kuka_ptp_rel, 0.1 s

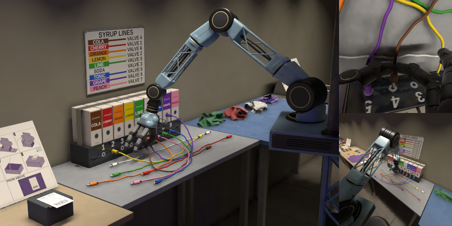R joints 19 51 20 95 -10 27 -70, 817 -21 55, 18 16 -97, 30 93 21, 0, tips 0 -14 159, 30 95 176, 0 8 162, -30 95 176. Torso joints 583. Base. Camera -77 2043 781, 34 -91 -24, -94 -35 0

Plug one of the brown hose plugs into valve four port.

PTP_REL {A1 0.32, A2 1.49, A3 0.63, A4 -3.03, A5 0.25, A6 3.56, A7 -0.93}
